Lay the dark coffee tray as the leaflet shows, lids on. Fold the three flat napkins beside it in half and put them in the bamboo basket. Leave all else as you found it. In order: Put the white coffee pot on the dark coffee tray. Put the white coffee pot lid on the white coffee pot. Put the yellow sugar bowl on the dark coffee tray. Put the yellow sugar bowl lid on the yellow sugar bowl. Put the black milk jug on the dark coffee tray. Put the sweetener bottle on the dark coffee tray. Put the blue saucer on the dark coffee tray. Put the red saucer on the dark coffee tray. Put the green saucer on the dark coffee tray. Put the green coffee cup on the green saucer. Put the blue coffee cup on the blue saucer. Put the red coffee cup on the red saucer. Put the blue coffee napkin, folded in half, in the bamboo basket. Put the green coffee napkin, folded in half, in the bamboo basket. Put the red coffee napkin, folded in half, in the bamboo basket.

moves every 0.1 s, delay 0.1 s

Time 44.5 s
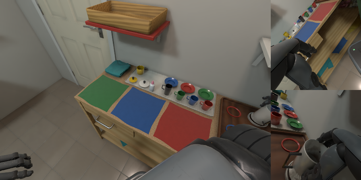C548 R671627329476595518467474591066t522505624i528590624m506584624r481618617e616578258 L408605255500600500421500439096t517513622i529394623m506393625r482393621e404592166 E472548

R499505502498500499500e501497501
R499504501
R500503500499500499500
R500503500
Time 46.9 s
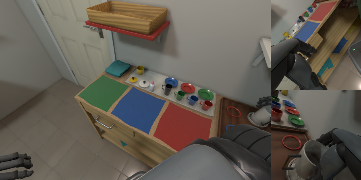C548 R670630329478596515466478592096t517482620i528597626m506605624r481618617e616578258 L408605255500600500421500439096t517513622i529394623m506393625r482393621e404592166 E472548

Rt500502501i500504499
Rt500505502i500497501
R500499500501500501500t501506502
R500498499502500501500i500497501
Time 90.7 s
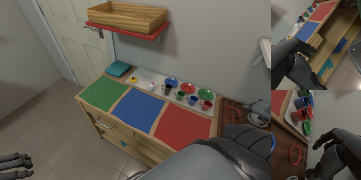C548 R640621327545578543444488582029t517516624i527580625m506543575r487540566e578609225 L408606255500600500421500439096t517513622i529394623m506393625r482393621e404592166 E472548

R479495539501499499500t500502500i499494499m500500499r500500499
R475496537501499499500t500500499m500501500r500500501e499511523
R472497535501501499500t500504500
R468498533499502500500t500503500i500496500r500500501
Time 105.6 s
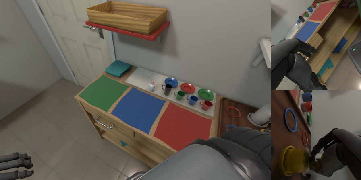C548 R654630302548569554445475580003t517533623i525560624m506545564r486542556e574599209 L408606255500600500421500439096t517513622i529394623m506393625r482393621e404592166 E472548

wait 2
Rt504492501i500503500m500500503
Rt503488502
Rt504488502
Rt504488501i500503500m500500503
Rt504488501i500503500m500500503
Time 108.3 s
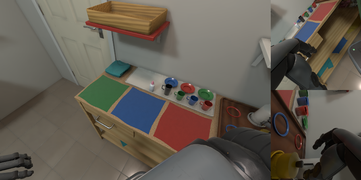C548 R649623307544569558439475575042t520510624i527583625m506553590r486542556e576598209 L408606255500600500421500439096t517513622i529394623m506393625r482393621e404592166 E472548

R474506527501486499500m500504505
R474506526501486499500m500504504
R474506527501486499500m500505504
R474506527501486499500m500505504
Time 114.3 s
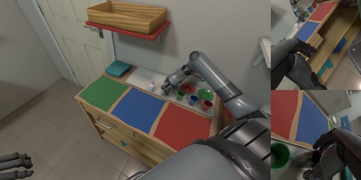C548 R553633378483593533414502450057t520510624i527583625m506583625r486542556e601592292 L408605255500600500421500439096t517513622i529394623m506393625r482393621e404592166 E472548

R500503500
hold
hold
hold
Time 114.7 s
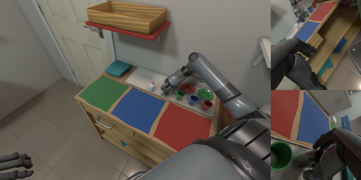C548 R553634378483593533414502450057t520510624i527583625m506583625r486542556e600592291 L408605255500600500421500439096t517513622i529394623m506393625r482393621e404592166 E472548

hold
Rt500506500i500494500m500493500
Rt499515500i500495501m500496502
Rt498514500m500496502
Rt499513500i500496501m500496501
Rt500513500i500496501m500495501
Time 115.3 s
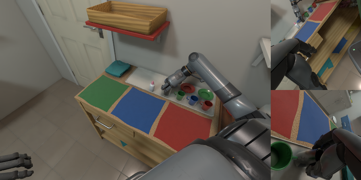C548 R553634378483593533414502450040t518523624i526579626m506578626r486542556e600592291 L408605255500600500421500439096t517513622i529394623m506393625r482393621e404592166 E472548

Rt501515498m500495501
Rt501517497
Rt500517497i499495500m500494500
Rt500517497
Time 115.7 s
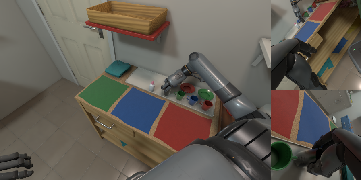C548 R553634378483593533414502450037t517526625i527580627m506579628r486542556e600592292 L408605255500600500421500439096t517513622i529394623m506393625r482393621e404592166 E472548

Rt501517497
Rt502517497
hold
R500501500 L500499500
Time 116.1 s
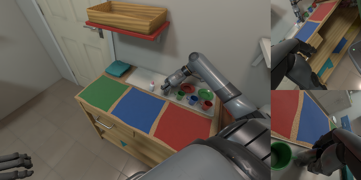C548 R553634378482593533414502450036t517527626i527581627m506579629r486542556e600592292 L408605255500600500421500439096t517513622i529394623m506393625r482393621e404592166 E472548

R500496500e500494500 L500495500e500495500
R500488500e500486500 L500487500e500486500
R500479500e500480500 L500479500e500480500
R500475500e500478500 L500476500e499478501
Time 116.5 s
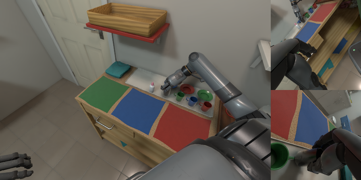C548 R553634378483593533414502450036t517528626i527582627m506580629r486542556e600593291 L408605255500600500421500439096t517513622i529394623m506393625r482393621e404593166 E472548

R500476500e501478500 L500476500e499478501
R500480500e500479500 L500480500e500479499
R500488500e499484499 L500488500e502484498
hold
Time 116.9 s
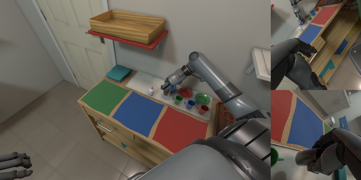C548 R553634378483593533414502450036t517528626i527582627m506580629r486542556e600592291 L408605255500600500421500439096t517513622i529394623m506393625r482393621e404592166 E472548

hold
R500499500
hold
hold
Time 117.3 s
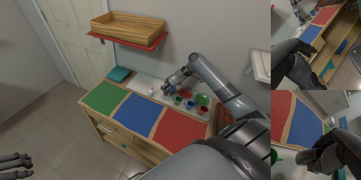C548 R553634378483593533414502450036t517528626i527582627m506580629r486542556e600592291 L408606255500600500421500439096t517513622i529394623m506393625r482393621e404592166 E472548

hold
R498500500 B500500499
L500500501 B500500497
R498499501500499500500 L501500502 B500500495
R497499501 L501499503500501500500 B500500493
R496500501500499500500 L501499503 B500500491
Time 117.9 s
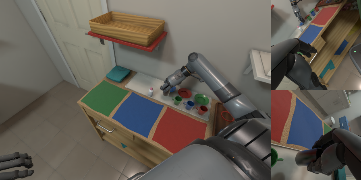C548 R552634378483593533414502449036t517528626i527582627m506580629r486542556e600592292 L408606255500600500421500439096t517513622i529394623m506393625r482393621e404592167 E472548

R494500502 L501500503500501500500 B500500490
R492500502500498500500 L501500502 B500500489
R489500503 L501500502500501500500 B500500488
R487499503500498500500 L501500502 B500500486
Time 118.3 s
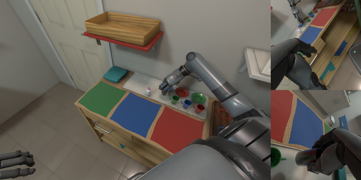C548 R550635379482593532415502448036t517528626i527582627m506580629r486542556e599592294 L408606256500600500420500440096t517513622i529394623m506393625r482393621e402591168 E472548

R486499503500497500500 L501500502 B500500484
R485500503500497501500 L501500502 B500500483
R484500504500497501500 L501500502500501500500 B500500482
R482500505500497500500 B500500482
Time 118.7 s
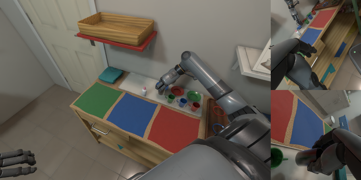C548 R544634380481593532417502444036t517528626i527582627m506580629r486542556e596593297 L409606257500600500419500441096t517513622i529394623m506393625r482393621e402591169 E472548

R480500505501497500500 L500499501 B500500481
R478499504501496500500 L500499502 B500500480
R478499503500496500500 L501500502 B500500478
R478500503500496500500 L501500501500501500500 B500500477
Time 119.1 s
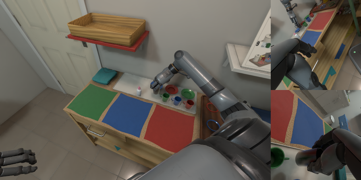C548 R535635382479593531420502440036t517528626i527582627m506580629r486542556e592594301 L409605258500600500419500441096t517513622i529394623m506393625r482393621e401591169 E472548

R477500504500496500500 L501500501 B500500477
R475499504500496500500 B500500477
R473499503500495500500 L500500501 B500500476
R472500502500495501500 B500500476
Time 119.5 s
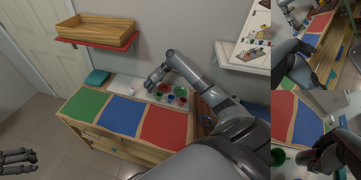C548 R525634384477593530424502436036t517528626i527582627m506580629r486542556e586594307 L409606259500600500418500442096t517513622i529394623m506393625r482393621e400591170 E472548

R473500502500495501500 L500500501 B500500475
R473500501500495500500 B500500475
R472500501500495500500 B500500475
R471499501500495500500 B500500475
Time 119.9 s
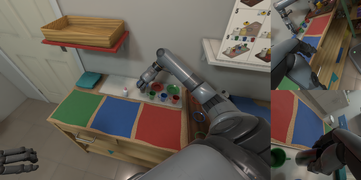C548 R513635384475593528429501430036t517528626i527582627m506580629r486542556e579595312 L409606259500600500418500442096t517513622i529394623m506393625r482393621e400591170 E472548

R471499500500495500500 B500500476
R471499499501495500500 B500500476
R472500499501495500500 B500500476
R473499498500495500500 B500500476
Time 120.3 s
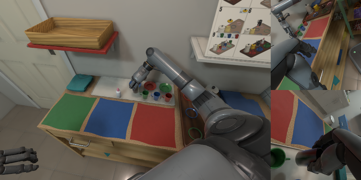C548 R501635384473593526434502425036t517528626i527582627m506580629r486542556e571595317 L409606259500600500418500442096t517513622i529394623m506393625r482393621e400591170 E472548

R474499498500496501500 L500500499 B500500477
R473500497500496501500 B500500478
R474500497500495500500 L500500498 B500500479
R474499497500495500500 B500500480
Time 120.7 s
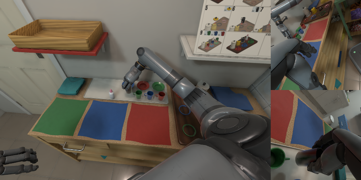C548 R489635384471593524439502420036t517528626i527582627m506580629r486542556e563595320 L409606259500600500418500442096t517513622i529394623m506393625r482393621e400591170 E472548

R475499496500496500500 L499500498 B500500481
R477500496500496500500 B500500482
R479500496500496500500 L500500498500499500500 B500500483
R480499496500496500500 L500500498 B500500484
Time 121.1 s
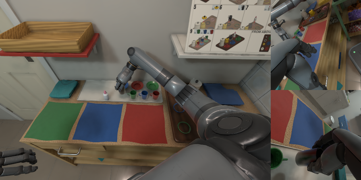C548 R477635382469593521446502416036t517528626i527582627m506580629r486542556e553593323 L409606258500600500418500442096t517513622i529394623m506393625r482393621e401591170 E472548

R481499496500497500500 B500500485
R482500496501497500500 L499499498 B500500486
R483500496500497500500 L499499498500499500500 B500500488
R485500496500497500500 L499500498 B500500490
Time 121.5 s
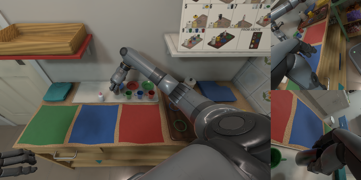C548 R469635380469593520450502413036t517528626i527582627m506580629r486542556e547592324 L409605257500600500419500441096t517513622i529394623m506393625r482393621e401591169 E472548

R486499496 L499500497 B500500491
R488499497500498500500 L499500497 B500500492
R490499497500498500500 L500500498500499500500 B500500494
R492500497 L499500498 B500500496
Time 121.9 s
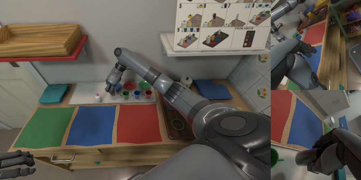C548 R463634379468593519453502412036t517528626i527582627m506580629r486542556e543591325 L409606256500600500419500441096t517513622i529394623m506393625r482393621e402591168 E472548

R493500498500499500500 L499500497500499500500
R495499499 L499500497
R496499499500499500500 L499500497
R497500499 L499500498500499500500
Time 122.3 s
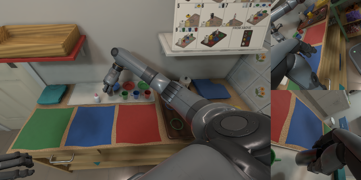C548 R460634378468593518454502411036t517528626i527582627m506580629r486542556e540590325 L408606255500600500420500440096t517513622i529394623m506393625r482393621e403591167 E472548

R498500499
hold
hold
hold
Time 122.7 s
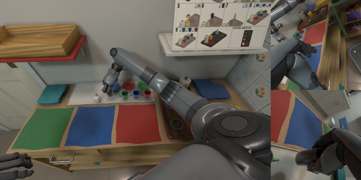C548 R459635378468593518455502411036t517528626i527582627m506580629r486542556e539590325 L408606255500600500421500439096t517513622i529394623m506393625r482393621e404591166 E472548

R501500498500503500500
R502500495500506500500
R505501491499510500500
R506501489499514501500
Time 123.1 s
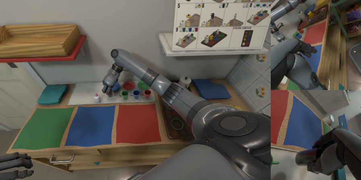C548 R460635376469593520449502414036t517528626i527582627m506580629r486542556e542592324 L408606255500600500421500439096t517513622i529394623m506393625r482393621e404591166 E472548

R507502487499516501500
R506501487499516501500
R506502487498517501500
R506502487498517500500
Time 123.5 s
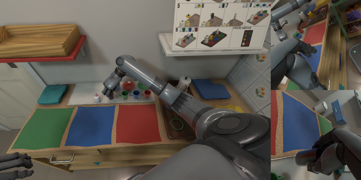C548 R463635371473593526430500428036t517528626i527582627m506580629r486542556e551600318 L408606255500600500421500439096t517513622i529394623m506393625r482393621e404591166 E472548

R506502486499517500500
R506501487499517501500
R507501487499516501500
R507502487499516500500
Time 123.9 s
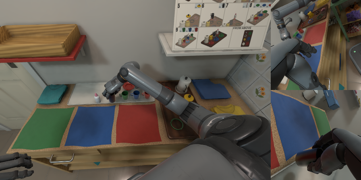C548 R465636365479593530414497448036t517528626i527582627m506580629r486542556e560606310 L408606255500600500421500439096t517513622i529394623m506393625r482393621e404591166 E472548

R508502488499517500500
R509501489499517501500
R511501491499517501500
R513500492499517500500
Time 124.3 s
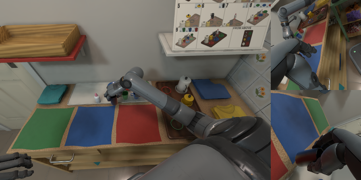C548 R469637360486593533404495471036t517528626i527582627m506580629r486542556e566611302 L408606255500600500421500439096t517513622i529394623m506393625r482393621e404591166 E472548

R515500494500517500500
R517499496500517500500e507509477
R520499498500516500500e506509478
R521499499500516499500e506507479
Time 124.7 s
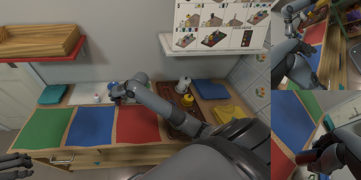C548 R476636358493593535400494497036t517528626i527582627m506580629r486542556e570615292 L408606255500600500421500439096t517513622i529394623m506393625r482393621e404591166 E472548

R521499500500517499500
R521498501500517499500
R521499500500517499500
R520498500500517500500
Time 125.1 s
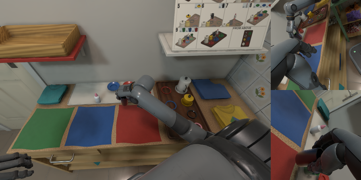C548 R486636359503593535403495522036t517528626i527582627m506580629r486542556e572617284 L408606255500600500421500439096t517513622i529394623m506393625r482393621e404591166 E472548

R521499500500517499500
R521499500500517499500
R521499500500517499500
R521498500501517499500
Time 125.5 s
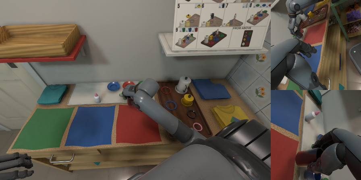C548 R496635358512594533411495546036t517528626i527582627m506580629r486542556e573619276 L408606255500600500421500439096t517513622i529394623m506393625r482393621e404591166 E472548

R521498500500517500500
R522499501500517500500
R522499501500516499500
R524499501500516499500
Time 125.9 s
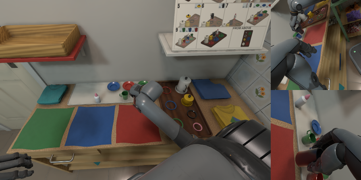C548 R505635359519594529426494567036t517528626i527582627m506580629r486542556e572621269 L408606255500600500421500439096t517513622i529394623m506393625r482393621e404591166 E472548

R526499501500517499500
R527499501500517499500
R529500501500517499500
R531501502500517499500
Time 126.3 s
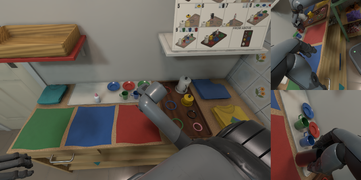C548 R517634359526594523445495583036t517528626i527582627m506580629r486542556e570622264 L408606255500600500421500439096t517513622i529394623m506393625r482393621e404591166 E472548

R534502502500517499500
R537502502500517500500
R540502502500517500500
R541502502500517499500
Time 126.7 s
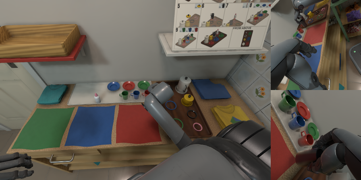C548 R532635360531594516468495595036t517528626i527582627m506580629r486542556e570622259 L408606255500600500421500439096t517513622i529394623m506393625r482393621e404591166 E472548

R541502502500517499500
R541503502500517499500
R541502501500517499500
R540501498500517499500
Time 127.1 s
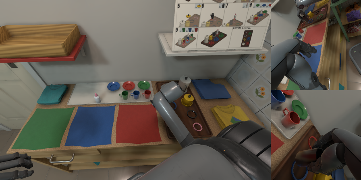C548 R550636360535594507493495600036t517528626i527582627m506580629r486542556e570622256 L408606255500600500421500439096t517513622i529394623m506393625r482393621e404591166 E472548

R539501492500517499500
R538500486501517499500
R537499481501517499500e511494484
R536498478501517500500e515492483
